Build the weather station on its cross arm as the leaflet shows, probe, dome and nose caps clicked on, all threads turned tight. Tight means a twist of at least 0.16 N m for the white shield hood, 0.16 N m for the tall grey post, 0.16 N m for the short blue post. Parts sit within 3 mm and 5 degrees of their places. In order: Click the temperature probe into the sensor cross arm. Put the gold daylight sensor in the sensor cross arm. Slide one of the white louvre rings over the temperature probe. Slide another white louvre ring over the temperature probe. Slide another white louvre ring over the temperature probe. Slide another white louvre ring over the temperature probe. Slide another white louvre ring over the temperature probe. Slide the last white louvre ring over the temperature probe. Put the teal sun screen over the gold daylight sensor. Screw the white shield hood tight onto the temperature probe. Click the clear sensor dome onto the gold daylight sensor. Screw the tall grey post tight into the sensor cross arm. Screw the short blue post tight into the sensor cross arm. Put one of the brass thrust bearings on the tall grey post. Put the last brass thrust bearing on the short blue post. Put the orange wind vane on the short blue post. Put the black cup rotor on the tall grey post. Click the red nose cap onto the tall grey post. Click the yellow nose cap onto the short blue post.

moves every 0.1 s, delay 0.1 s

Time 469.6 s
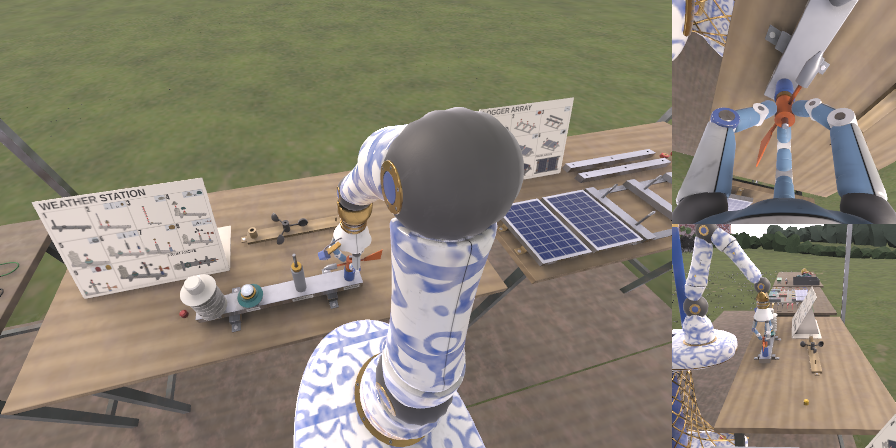C550 R504649347500600501477499597026t500480647i518510646m481511646e516530290 E486550

R498477501t500493500m495502500
R490472509500497500500i503502500m498501500
R481475519499494500500
R471490528499492500500
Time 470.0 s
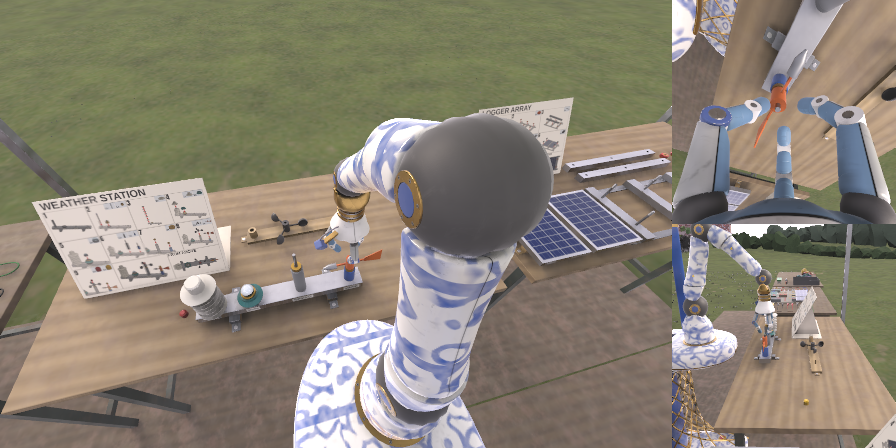C550 R500639351500600501473499596037t500473647i523513646m477513646e517529287 E486550

R465506534499491500500
R463516536500490500500
R464519535500490500500
R465521534500490501500
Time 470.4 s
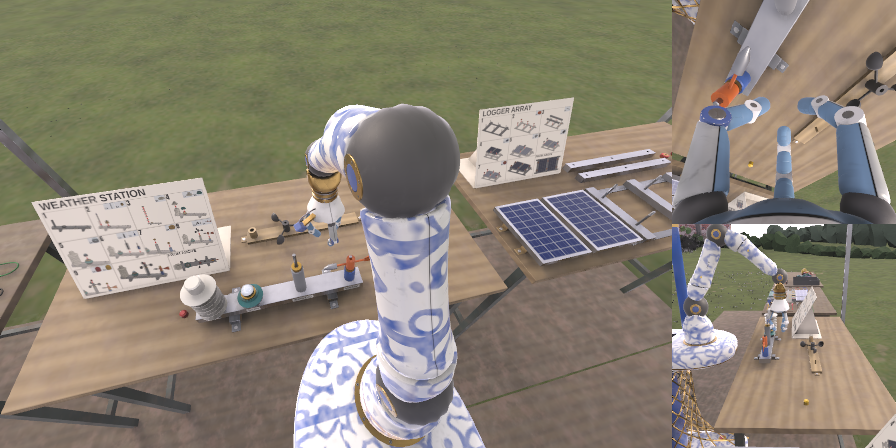C550 R484643366501600499459501591038t500473647i523513646m477513646e506536303 E486550

R465522534501490501500
R464523534501490501500
R464523534501490501500
R465523534501490501500
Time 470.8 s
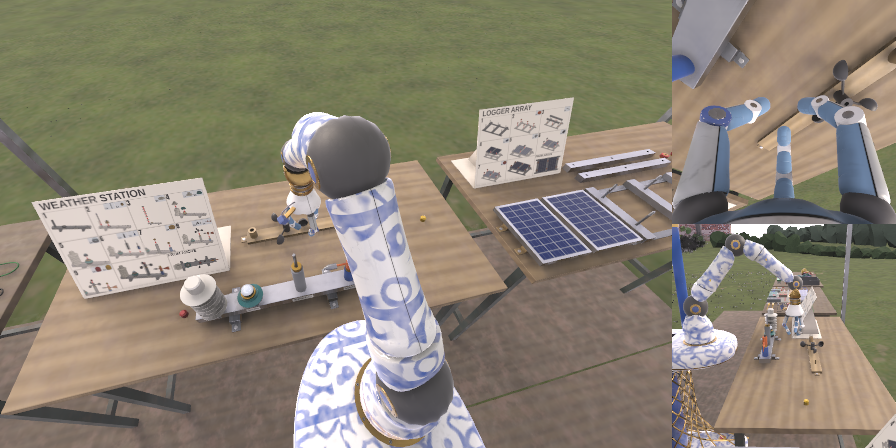C550 R469653380500600499446501584038t500473647i523514646m477513646e496548318 E486550

R465522534501490501500
R466521533501490501500
R470519530501491500500
R477513523501493500500
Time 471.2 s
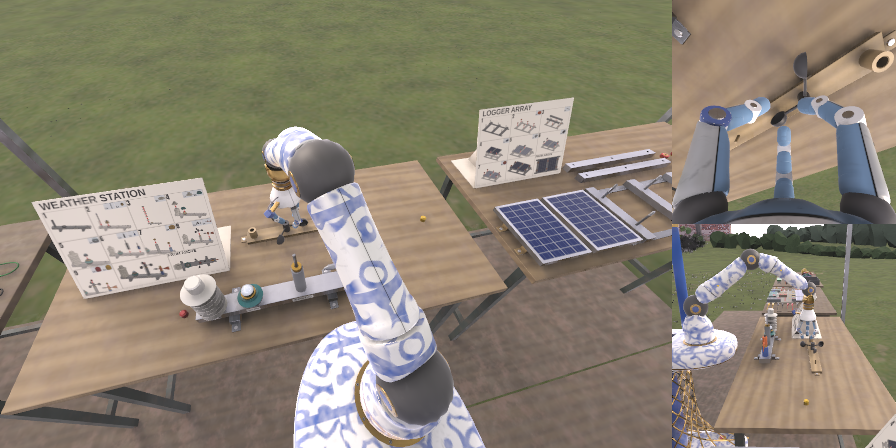C550 R454661394501600499435502576038t500473647i523514646m477513646e488565330 E486550

R485508514501496501500
R494504507
hold
R500500500
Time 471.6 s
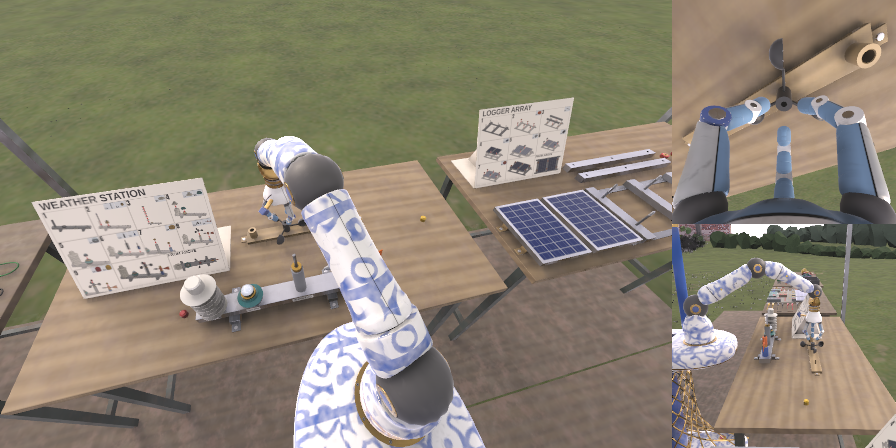C550 R450663398500600499432501573038t500473647i523514646m477513646e486570333 E486550

hold
hold
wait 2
R500505500
R500511501501500500500
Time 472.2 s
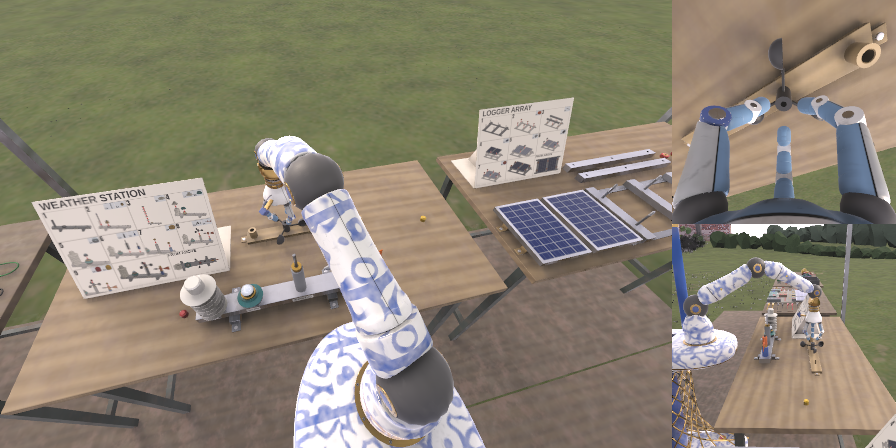C550 R450664398500600500432500573038t500473647i523514646m477513646e486570333 E486550

R500517501
R500519500e495508501
R500515500
R500510500
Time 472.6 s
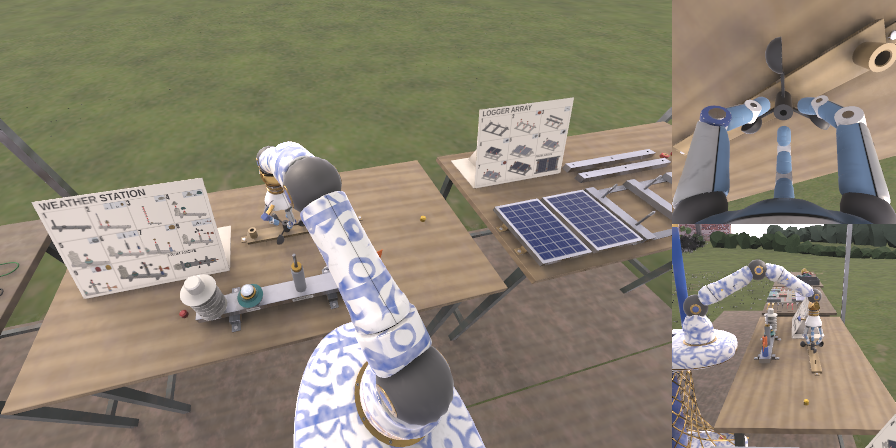C550 R450671399500600500432500573038t500473647i523514646m477513646e484574334 E486550

R501506500
hold
hold
hold
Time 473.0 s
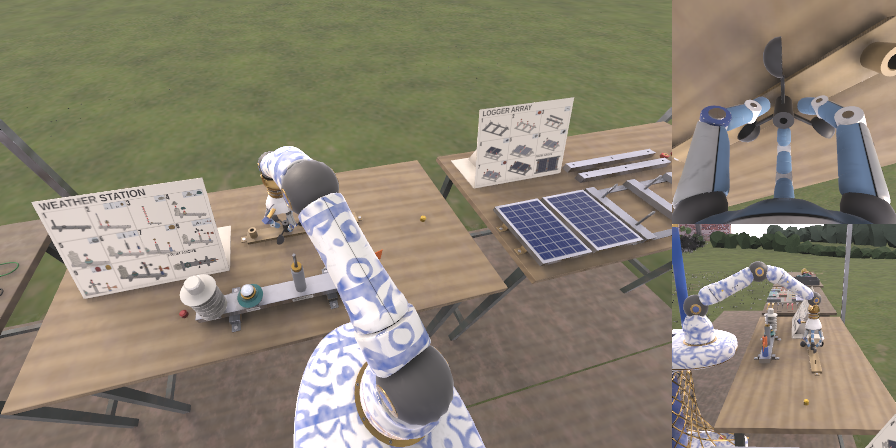C550 R450673399500600500432500573038t500473647i523514646m477513646e484574335 E486550

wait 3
Rt500505500i497498501m504498500
hold
Rt500505500i496498500m504498500
Rt500505500i495497500m504498500
Rt500505500i495497500m504498500
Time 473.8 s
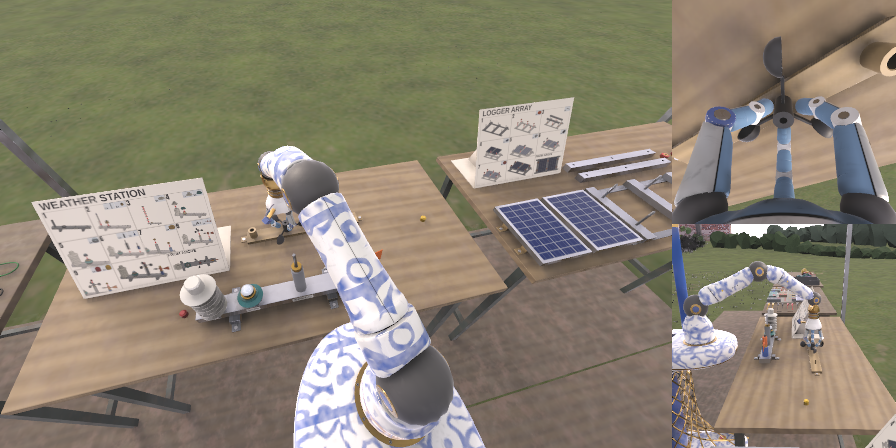C550 R450673399500600500432500573029t500478647i520512647m481511646e484574335 E486550

Rt500505500i496497500m504497500
Rt500505500i495497500m504497500
Rt500501500i499499500m504497500
Rt500506497i492495496m507496496
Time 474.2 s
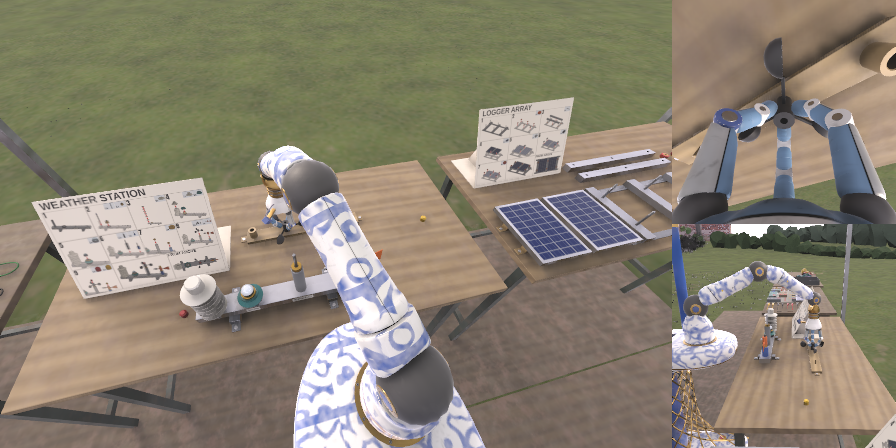C550 R450673399500600500432500573020t500483648i516509648m484509647e484574335 E486550

Rt500513493i484490490m515491491
Rt500516492i481489488m518490489
Rt500512494i485491491m514492492
R500493500
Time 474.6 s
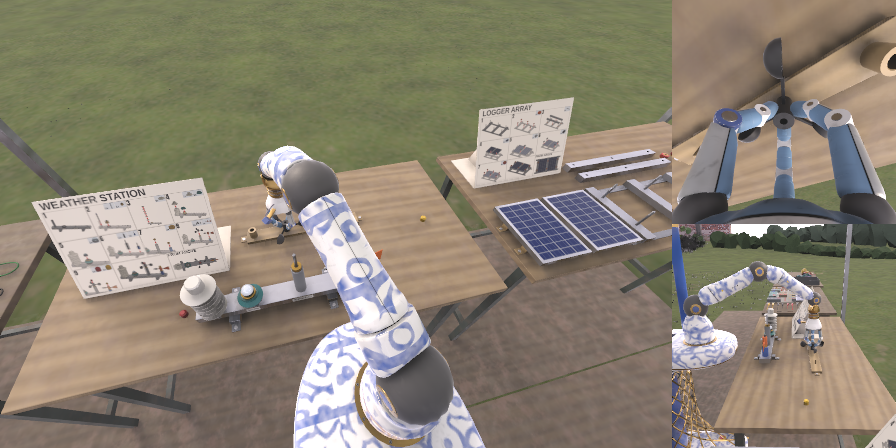C550 R450673399500600500432500573017t500484646i514509646m485509646e484574335 E486550

R500481500
R501467498
R502456495
R504450489
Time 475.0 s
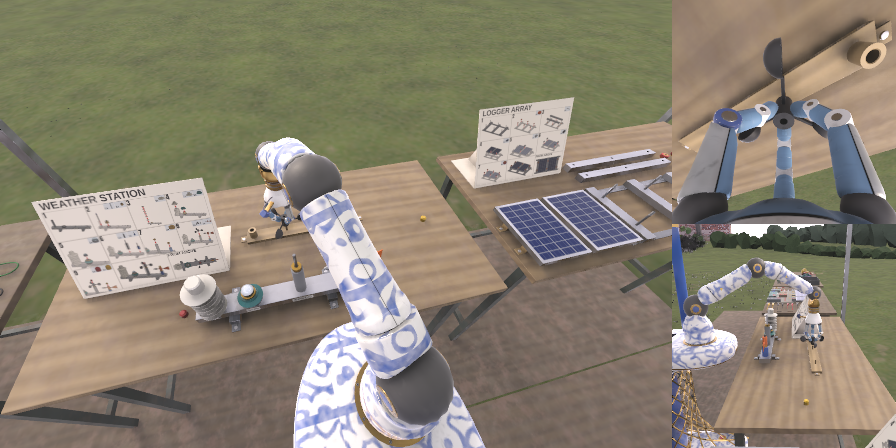C550 R451660398500600501432499573018t500484646i514509646m485509646e486567331 E486550

R506450480t500514493i483490490m516490490
R508453472t500515492i481489489m518489489
R510457467t500517491i479488487m520488487
R512461463
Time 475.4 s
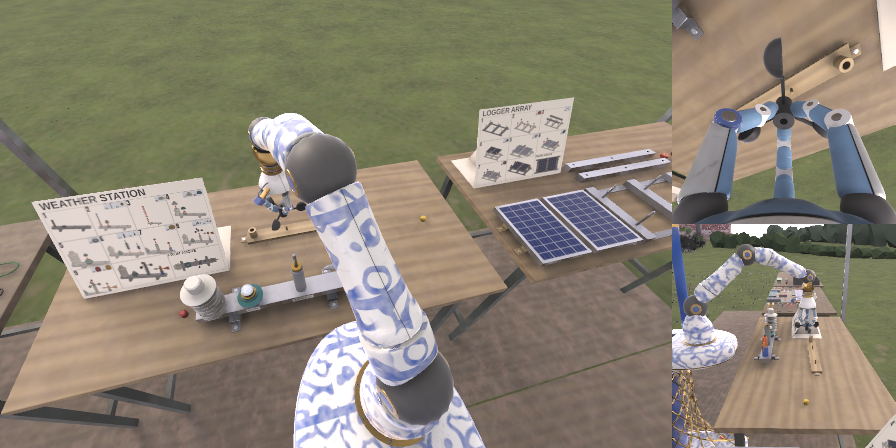C550 R454640386500600501432499573017t500484646i514509646m486509646e492551319 E486550

R513464460
R513466458i480487487
R513469456
R514473453
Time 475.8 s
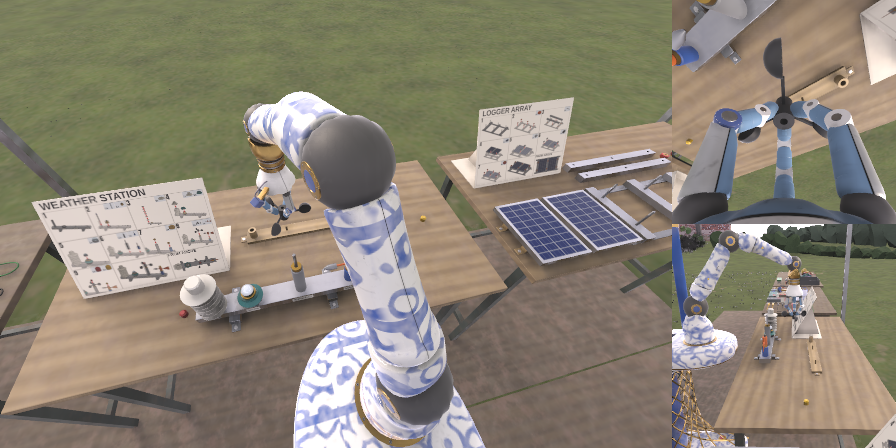C550 R460625368500600501432499573017t500484646i514508646m486509646e501537303 E486550

R515478451
R515483451
R515490452
R513497459
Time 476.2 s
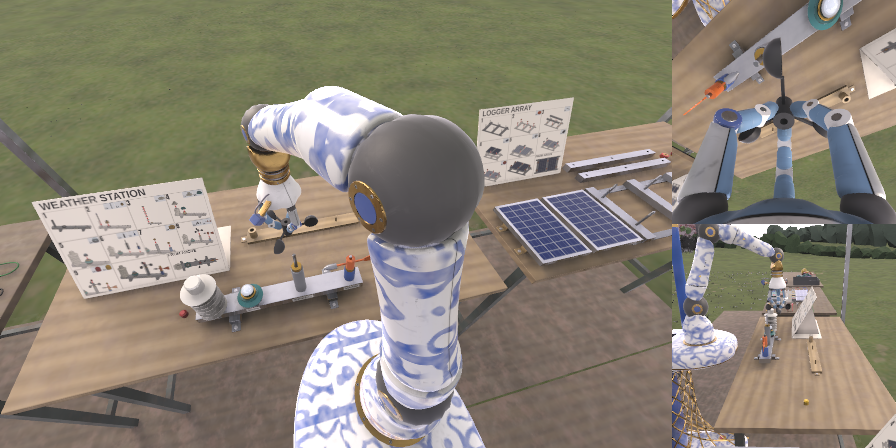C550 R466618347500600501432499573017t500484646i514508646m486509646e512530285 E486550

R509502471
R504503484
R501502493
hold
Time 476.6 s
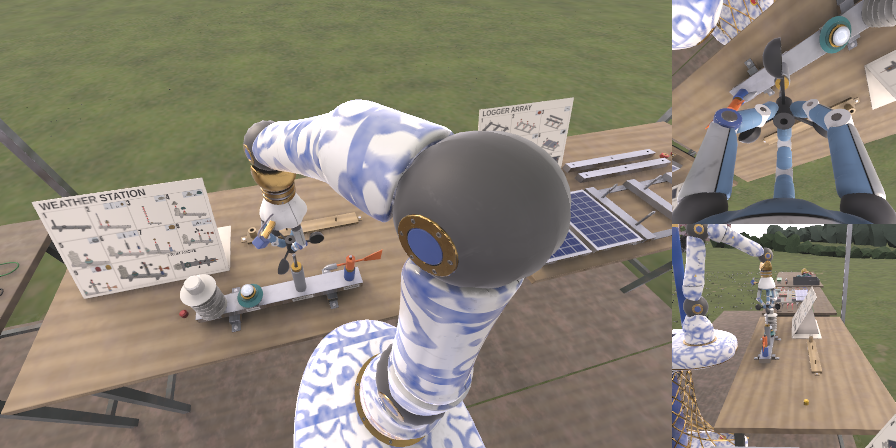C550 R469619339500600501432499573017t500484646i514508646m486509646e517528280 E486550

R500500500499499500500
hold
hold
Rm519487487
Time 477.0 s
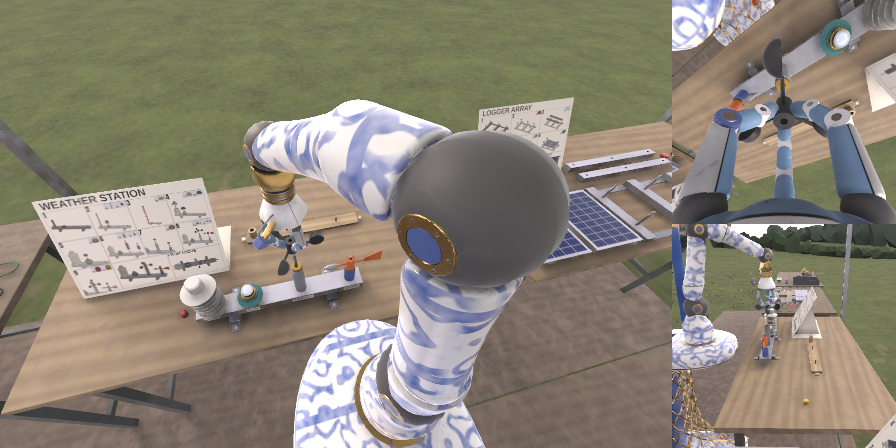C550 R469619339500600500431500573017t500484646i514508646m486509646e516528280 E486550

hold
hold
R501505499500501500500t500512494i486491492m513491492
R502510498
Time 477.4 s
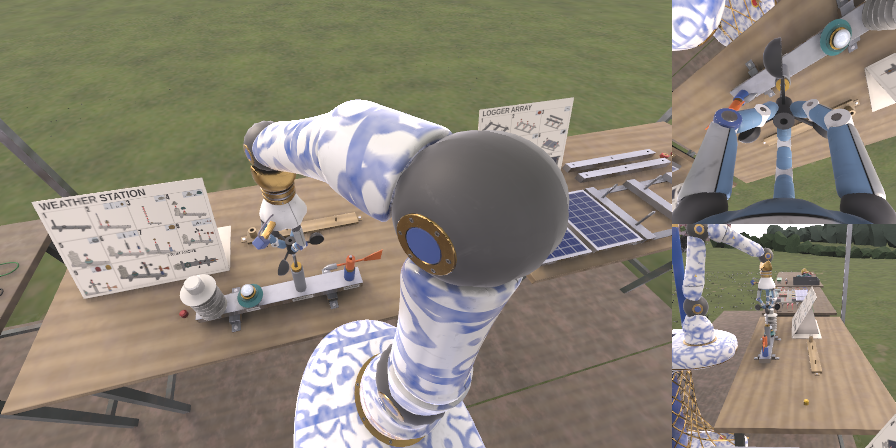C550 R469620339500600500432500573017t500484646i514508646m486509646e516528280 E486550

R501510498500501500500
R500508499
R500511499
R500516500
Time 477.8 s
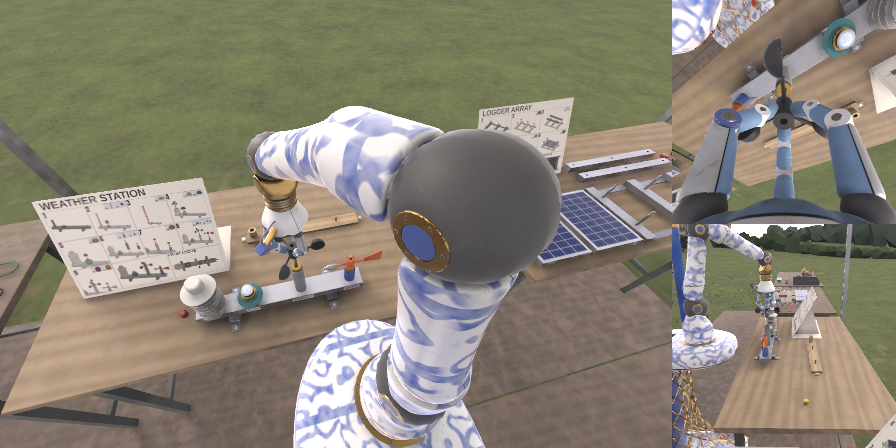C550 R469625338500600500432500574017t500484646i514508646m485509646e515528281 E486550

R500521500
R500523500
R501520500i485491491m514490491
R501513500t500514493i483490490m516489490
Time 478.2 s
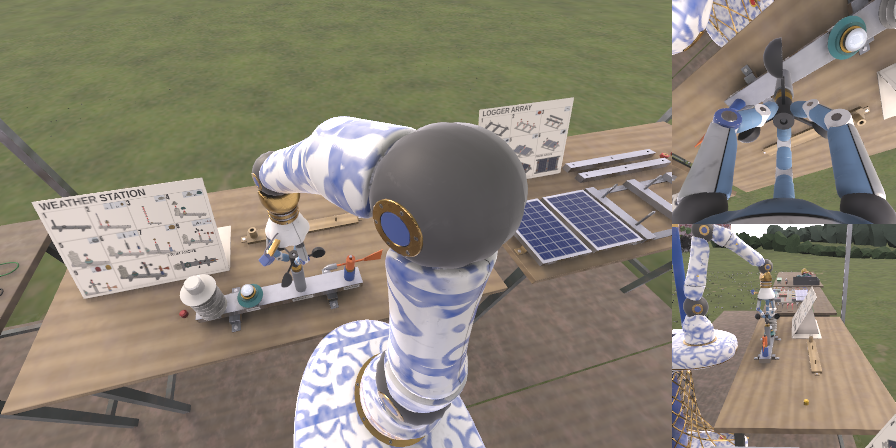C550 R469634338500600500432500574017t500484646i514508646m485509646e512529285 E486550

R500507500t500515492i482489489m517488489
Rt500513494i485490492m514490492
Rt500512494i486491492m513491492
hold
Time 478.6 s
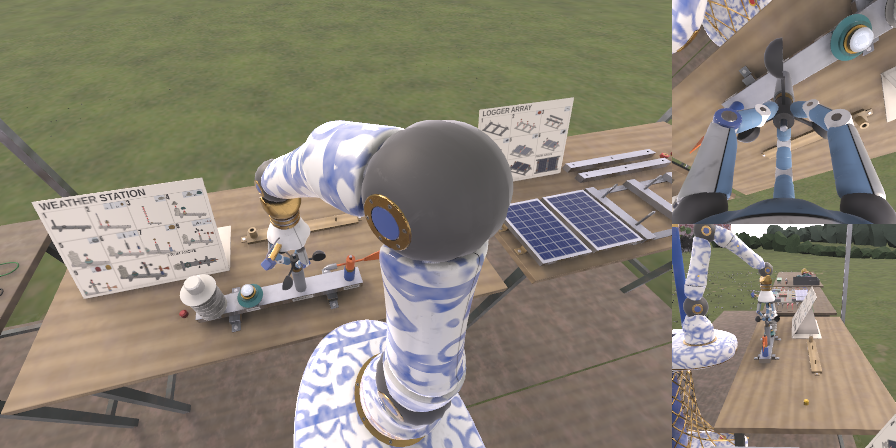C550 R469636338500600500432500574020t500483647i515509647m484509646e512530285 E486550

hold
Rt500506497i493495496m507495496
Rt500501500i499500500m501500500
Rt500499500i501500500m499500500
Rt500499500i501501500m499501500
Rt500498500i502501500m499501500
R500498500t500497500i502501500m498501500
R500487500t500493500i506503500m494503500
R499474500m495503500
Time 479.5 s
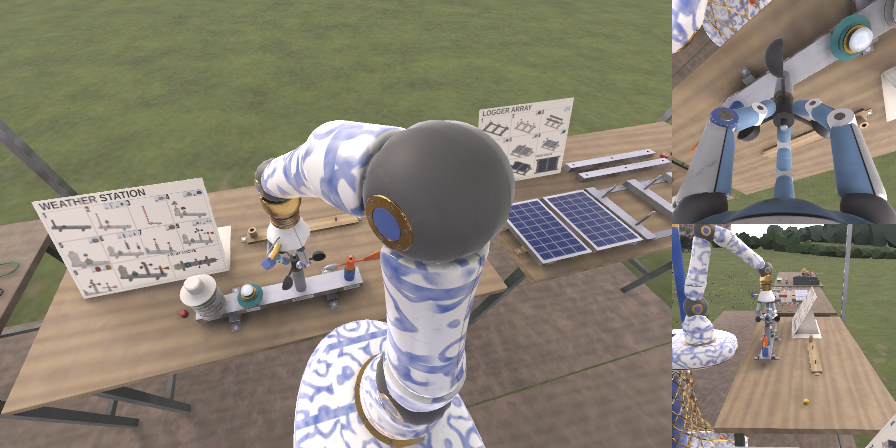C550 R469633338500600500432500574027t500478647i518511647m481511646e513529284 E486550

R493462498500501500500
R484456497500502500500
R470462494500504500500
R457472492499505500500
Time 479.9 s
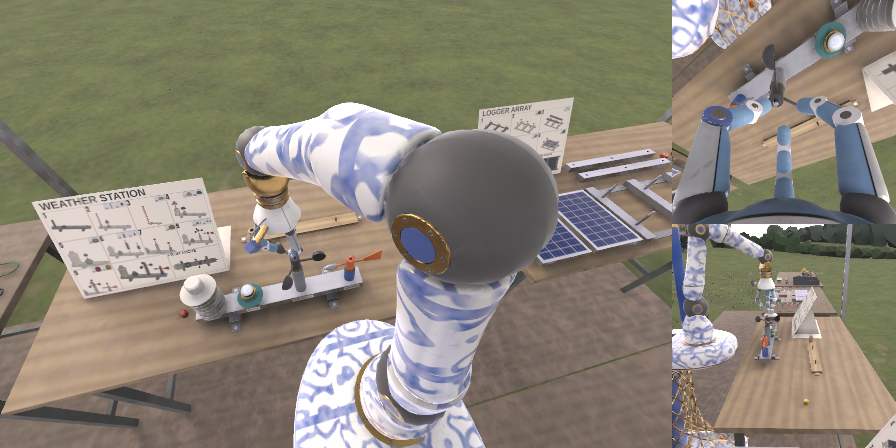C550 R462616337500600501435499576035t500474647i522513647m478513646e514528281 E486550

R448483491499506500500
R445492490500506500500
R445500489500506500500
R446506489500506501500
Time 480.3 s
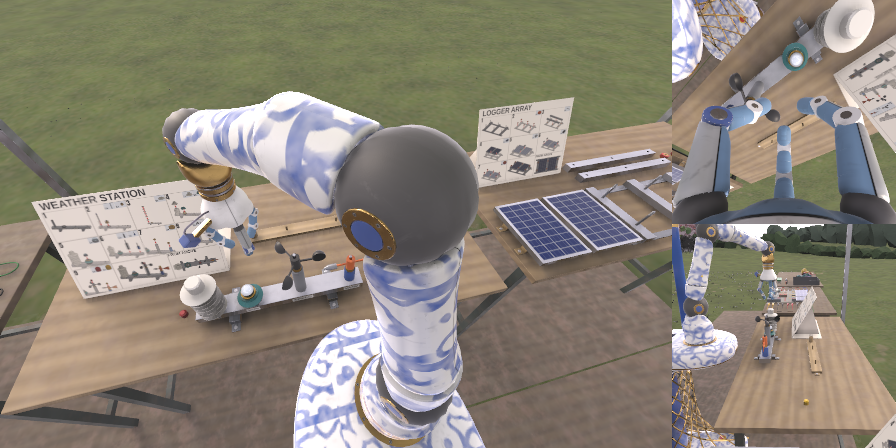C550 R439611332501600500442500581035t500474647i522513647m478513646e503532287 E486550

R446512490500506501500
R448516490500506501500
R449522491500506501500e461520509
R451527491500506501500
